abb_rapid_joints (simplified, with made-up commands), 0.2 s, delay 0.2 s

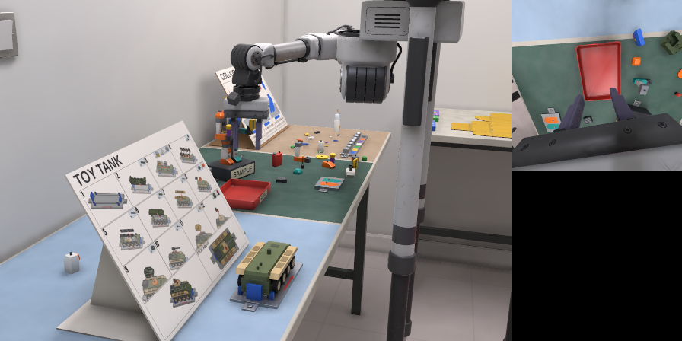R joints 77 97 -86 141 -82 87 -37, 542 -31 148, 0 0 -100, 98 20 0, 47. Torso joints 656. Base. Camera 5 1373 520, 33 -90 -28, -94 -34 1
MoveAbsJ [77.2,97.4,-85.7,141.2,-81.9,86.8,-37.3], v10, fine, tool0;
g_MoveTo 47.4;
Set_torso [656.4];
Set_base [0.0,0.0,0.0];

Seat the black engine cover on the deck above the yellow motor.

MoveAbsJ [98.9,94.2,-91.6,139.6,-88.5,85.7,-63.0], v500, fine, tool0;
